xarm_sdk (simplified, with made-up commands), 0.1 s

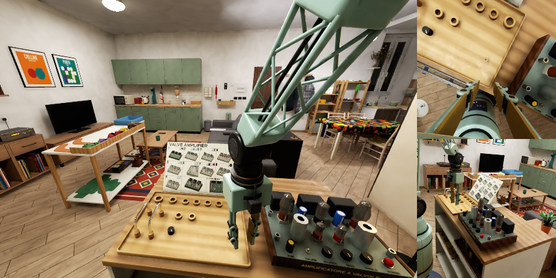R 379 -32 998, -1 -4 -100, -7 -100 4, 46. Base. Head -17 20. Camera 69 183 1485, 90 -27 -34, -29 -96 0
arm.set_servo_cartesian([379.1, -31.7, 997.6, 177.8, 0.2, -4.3])
arm.set_gripper_position(222)
base.move(0.0, 0.0, 0.0)
head.move(-16.6, 20.1)

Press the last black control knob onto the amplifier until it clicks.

arm.set_servo_cartesian([404.6, 13.2, 989.9, 180.2, 0.1, -0.5])
base.move(0.0, 0.1, 0.0)
